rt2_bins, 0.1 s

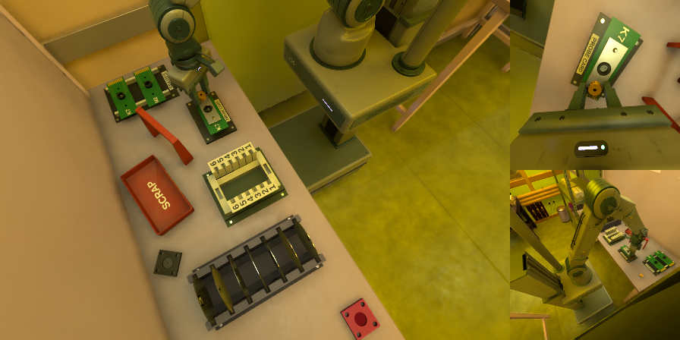R 487 -34 911, 0 -1 -100, 84 54 0, 33. Base. Camera 546 428 1440, -15 -35 -93, -88 47 -4

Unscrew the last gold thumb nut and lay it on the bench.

0 127 128 129 128 128 86 179 128 128 128
